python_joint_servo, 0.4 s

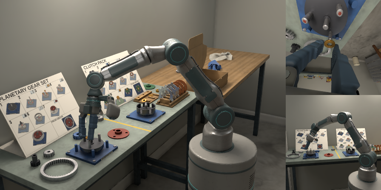R joints -42 29 83 29 58 -60, 442 513 105, -12 45 -89, -99 0 13, 28. Torso joints 19. Base. Camera -451 1593 838, 46 -81 -36, -87 -49 -2
arm.servo_j([-0.737, 0.506, 1.446, 0.509, 1.015, -1.042])
arm.gripper.move(0.028)
torso.move(0.019)
base.move(0.000, 0.000, 0.000)

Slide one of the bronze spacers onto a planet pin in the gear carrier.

arm.servo_j([-0.735, 0.506, 1.457, 0.514, 1.004, -1.050])
arm.gripper.move(0.024)
